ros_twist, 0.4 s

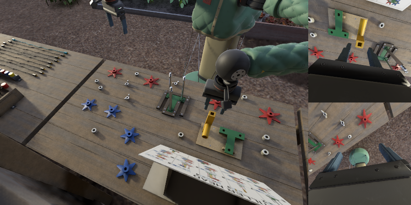R 752 -185 293, 0 0 -100, 0 -100 0, 110. L 779 430 183, 0 0 -100, 36 -93 0, 50. Camera 1178 544 698, -40 -47 -79, -71 70 -6

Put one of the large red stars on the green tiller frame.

right_twist: {linear: {x: 0.005, y: -0.005, z: -0.021}, angular: {x: 0.00, y: -0.04, z: -0.02}}
right_gripper: {position: 0.070}
left_twist: {linear: {x: 0.001, y: 0.001, z: -0.014}, angular: {x: 0.00, y: 0.00, z: -0.02}}
left_gripper: {position: 0.050}
